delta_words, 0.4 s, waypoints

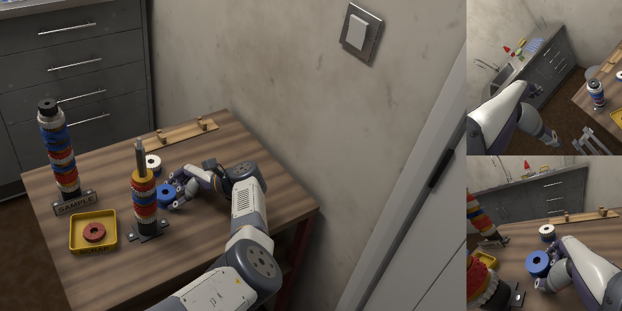R -98 814 708, -70 66 -26, -35 0 94, 29, tips 15 16 124, 15 76 125, 6 44 71, -10 40 63, -21 39 57. L -456 411 606, 0 100 0, 25 0 -97, 96, tips 15 12 123, 21 -106 124, 4 -106 125, -13 -107 122, -28 -104 102. Base. Camera 828, 5 68 73, 100 -7 0

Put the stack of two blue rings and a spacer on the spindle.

R up 44 near 1 tipaway 0 close 14t501519497i502482497m500500496r500500496l500500498 L right 0 B499500500
